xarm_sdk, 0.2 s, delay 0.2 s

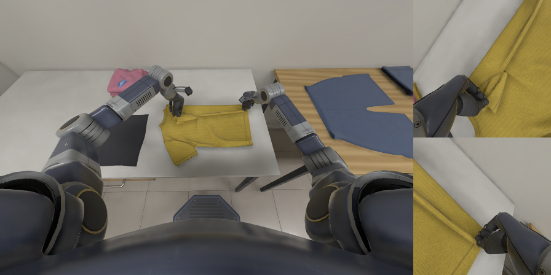R 623 -214 828, 0 0 -100, 98 22 0, 0, tips 15 42 124, 22 48 125, 6 50 126, -13 47 122, -27 49 109. L 562 147 847, -38 12 -92, -87 28 40, 0, tips 12 -47 122, 21 -46 124, 4 -54 127, -13 -47 121, -28 -49 110. Base. Head 0 60. Camera 101 -1 1413, 50 0 -87, 0 -100 0
right.set_servo_cartesian([623.4, -214.1, 828.1, 179.8, -0.1, 102.6])
right.set_gripper_position(0)
right.move_thumb(14.8, 42.5, 124.4)
right.move_index(21.9, 47.8, 124.8)
right.move_middle(5.8, 50.4, 125.6)
right.move_ring(-12.6, 46.8, 122.0)
right.move_little(-27.1, 49.2, 109.1)
left.set_servo_cartesian([562.4, 147.4, 846.6, 156.3, 0.1, -107.6])
left.set_gripper_position(0)
left.move_thumb(11.9, -47.4, 122.3)
left.move_index(20.9, -45.6, 124.0)
left.move_middle(4.1, -54.4, 127.2)
left.move_ring(-12.5, -46.7, 121.2)
left.move_little(-28.1, -48.7, 109.6)
base.move(0.0, 0.0, 0.0)
head.move(-0.1, 60.1)

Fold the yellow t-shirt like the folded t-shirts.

right.set_servo_cartesian([623.4, -214.0, 826.6, 179.8, 0.0, 102.6])
right.set_gripper_position(5)
right.move_thumb(19.4, 77.3, 105.3)
right.move_index(18.2, 29.1, 114.9)
right.move_middle(5.1, 39.4, 119.6)
right.move_little(-27.0, 49.2, 109.1)
left.set_servo_cartesian([571.0, 150.1, 835.2, 156.3, 0.1, -107.6])
left.move_thumb(19.4, -75.8, 106.2)
left.move_index(18.4, -29.2, 115.0)
left.move_middle(4.7, -40.6, 119.6)
left.move_ring(-12.5, -47.4, 122.1)
left.move_little(-27.9, -49.6, 109.5)
head.move(0.0, 59.9)
